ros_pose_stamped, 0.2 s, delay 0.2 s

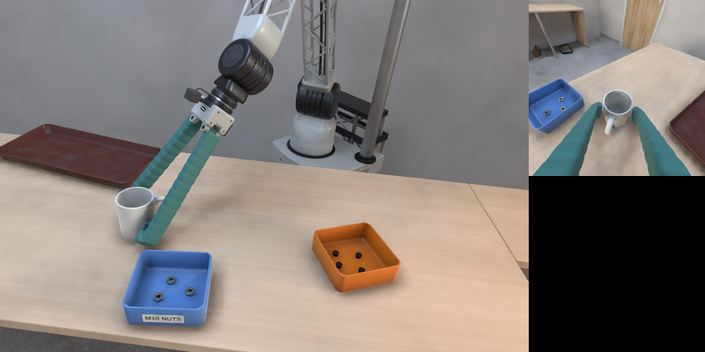R 952 307 32, 65 -6 -76, -9 -100 0, 100. Camera 1195 986 602, -56 -63 -54, -77 63 7
pose: {position: {x: 0.9522, y: 0.3068, z: 0.0316}, orientation: {x: 0.937, y: -0.041, z: 0.347, w: 0.016}}
gripper: {position: 0.1004}

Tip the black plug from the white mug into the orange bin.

pose: {position: {x: 0.9519, y: 0.3064, z: 0.0311}, orientation: {x: 0.937, y: -0.041, z: 0.347, w: 0.016}}
gripper: {position: 0.0604}
